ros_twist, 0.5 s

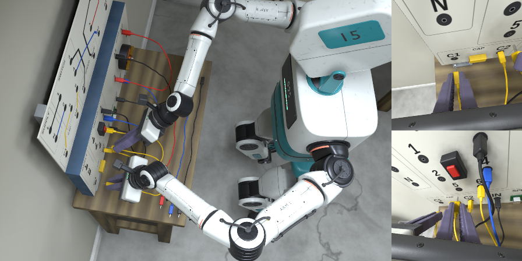R 639 109 166, 70 26 -66, -15 -85 -50, 12. L 663 212 96, 53 -10 -84, -17 -98 0, 12. Camera 503 537 1464, -7 -35 -93, -100 1 7

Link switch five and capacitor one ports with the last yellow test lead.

right_twist: {linear: {x: 0.014, y: -0.002, z: -0.001}, angular: {x: 0.00, y: 0.00, z: 0.00}}
right_gripper: {position: 0.000}
left_twist: {linear: {x: 0.013, y: -0.001, z: -0.001}, angular: {x: 0.00, y: 0.00, z: 0.00}}
left_gripper: {position: 0.000}
